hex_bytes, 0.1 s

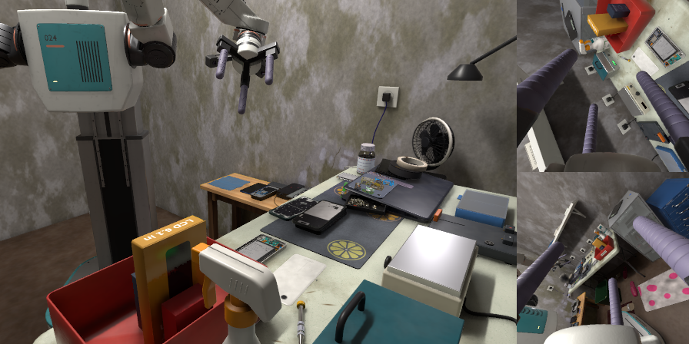R -980 9 579, 82 7 -57, -57 8 -82, 116. L -31 45 716, -4 55 -83, -10 83 55, 101. Camera 396, 0 31 95, 100 -1 0

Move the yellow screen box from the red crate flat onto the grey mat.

80080080080080080000080C7A98C479683497F2A0
